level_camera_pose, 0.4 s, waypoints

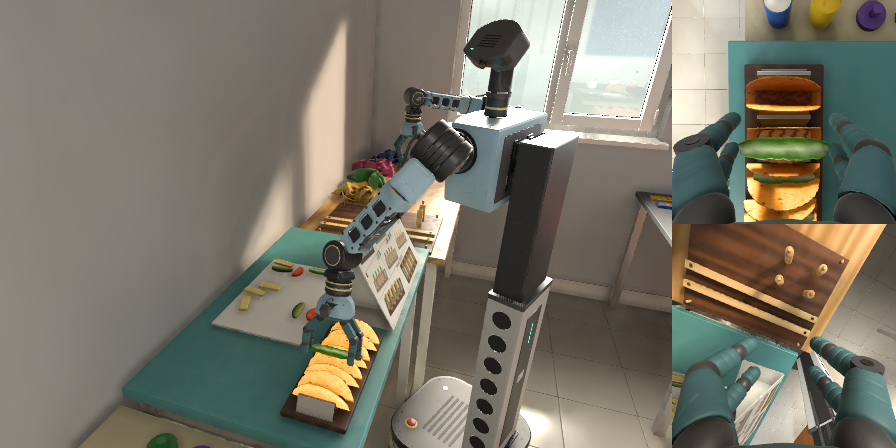R 288 481 1675, 0 100 0, 100 0 8, 53, tips 19 -35 131, 19 35 131, -19 35 131, -19 -35 131. L -5 681 798, -11 94 -32, -94 0 34, 92, tips 19 55 132, 19 -53 132, -19 -60 131, -19 59 130. Base. Camera 1629, 0 42 91, 100 -1 0
R572620669500600500600500508053t500500500i500500500m500500500r500500500 L499670450489594468406500534092t500500500i500500500m500500500r500500500 B500500500

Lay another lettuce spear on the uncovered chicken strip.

R572620669500600500600500508054 L498678450489594468406500534091m500506501r500494501
